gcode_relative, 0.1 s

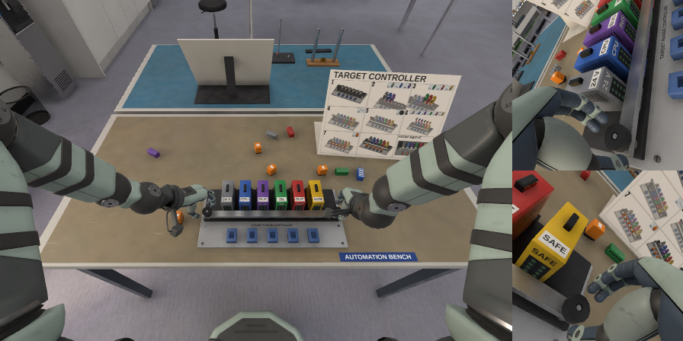R 445 -248 888, 0 5 -100, 97 -23 -2, 37, tips 12 14 105, 20 64 105, 6 64 105, -8 34 55. L 446 153 889, 0 -7 -100, -73 68 -4, 37, tips 13 -14 104, 20 -64 105, 5 -65 106, -8 -34 55. Base. Head 0 53. Camera 129 0 1493, 61 0 -80, 0 -100 0

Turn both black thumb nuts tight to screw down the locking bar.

T1 G91 G1 X0.0 Y0.0 Z0.0 A-0.1 B-0.6 C7.5 S37.4
T2 G91 G1 X-0.2 Y-0.5 Z-0.4 A0.3 B0.5 C7.8 S37.9
